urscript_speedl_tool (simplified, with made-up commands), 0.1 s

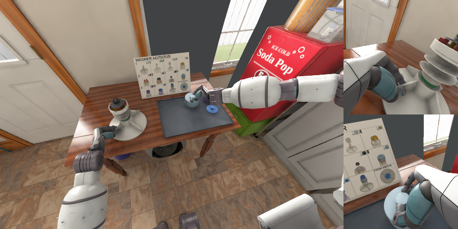R 152 594 643, -59 77 24, 39 1 92, 18, tips 25 31 133, 26 85 135, 9 54 83. L -343 609 368, 41 59 69, 86 1 -51, 0, tips 21 -45 153, 29 -65 154, 6 -65 154. Base. Head -17 51. Camera 1403, 0 78 63, 100 0 0

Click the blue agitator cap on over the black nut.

right: speedl(in_tool([0.071, -0.020, -0.056, 0.00, 0.00, 0.00]), a=5)
right: rq_move(248)
right: set_thumb([0.000, 0.000, 0.000])
right: set_index([0.000, 0.000, 0.000])
right: set_middle([0.000, 0.001, -0.012])
left: speedl(in_tool([0.000, 0.000, 0.000, 0.00, 0.00, 0.00]), a=5)
left: rq_move(255)
left: set_thumb([0.000, 0.000, 0.000])
left: set_index([0.000, 0.000, 0.000])
left: set_middle([0.000, 0.000, 0.000])
set_base([0.000, 0.000, 0.00])
set_head([0.00, 0.00])
